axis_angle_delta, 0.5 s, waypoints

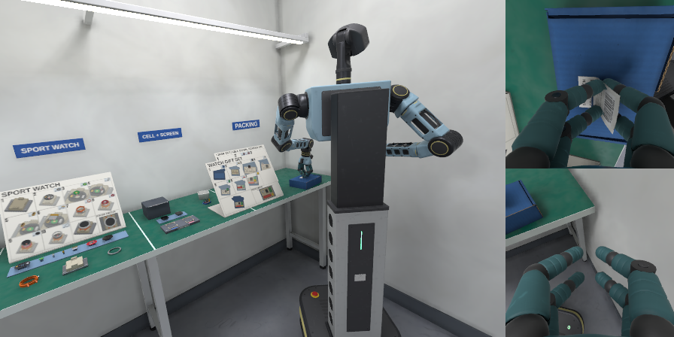R 381 -220 118, 74 17 -65, 21 -98 -1, 14, tips 19 -15 131, 19 15 131, -19 15 131, -19 -15 131. L 533 90 66, 10 11 -99, -69 -71 -14, 0, tips 19 22 130, 19 9 127, -19 9 126, -19 21 130. Base. Camera -1028 392 506, 97 3 -23, 1 -100 -8

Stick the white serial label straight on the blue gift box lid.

right position: 0.0 0.0 0.0; thumb: 0.0 0.1 0.0; index: 0.0 0.0 0.0; middle: 0.0 0.0 0.0; ring: 0.0 0.0 0.0
left position: 0.0 0.0 -1.2; rotation: -0.73 0.69 0.00 20.7; thumb: 0.0 -0.3 -0.1; index: 0.0 0.5 -0.3; middle: 0.0 0.4 -0.3; ring: 0.0 -0.4 -0.1
base: 0.0 0.0 0.0
